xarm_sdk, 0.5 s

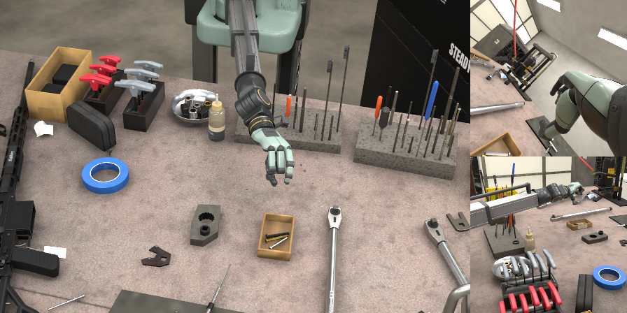R 1020 340 182, 67 23 -71, 56 46 68, 40, tips 15 9 116, 15 84 116, 6 43 74, -10 40 66. Camera 2250 497 1297, -75 -16 -64, -23 97 3
arm.set_servo_cartesian([1020.2, 340.0, 182.4, 136.0, 10.3, 119.5])
arm.set_gripper_position(350)
arm.move_thumb(15.5, 9.2, 115.7)
arm.move_index(15.2, 84.2, 116.4)
arm.move_middle(6.0, 43.3, 73.8)
arm.move_ring(-9.9, 40.4, 65.8)

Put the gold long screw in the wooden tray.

finish()
